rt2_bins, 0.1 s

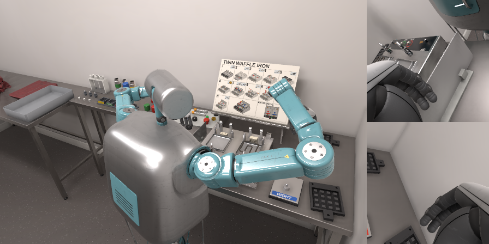R 491 -338 292, 0 0 -100, 77 -64 0, 31, tips 15 24 124, 21 70 125, 4 70 125. L 396 236 122, 1 1 -100, 20 98 1, 31, tips 15 -24 124, 24 -70 125, 6 -70 125. Base. Camera -386 -655 909, 55 64 -54, 72 -69 -9

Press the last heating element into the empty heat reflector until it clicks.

0 128 128 128 128 128 128 171 128 128 128 128 128 128 128 128 128 119 148 121 127 128 97 172 128 128 128 128 128 128 128 128 128 128 128 128
